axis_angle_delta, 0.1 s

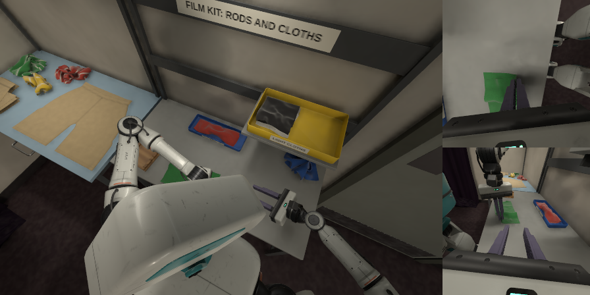R 363 -83 136, 15 89 -43, 98 -17 -1, 40. L 314 116 31, 13 -2 -99, -97 -22 -12, 4. Base. Camera 79 -79 973, 44 22 -87, 44 -90 -1

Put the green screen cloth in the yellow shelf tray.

right position: 0.0 0.0 0.0
left position: 0.3 0.4 1.1; rotation: -0.99 0.07 -0.11 2.2; gripper: 0.0
base: 0.0 0.0 0.0
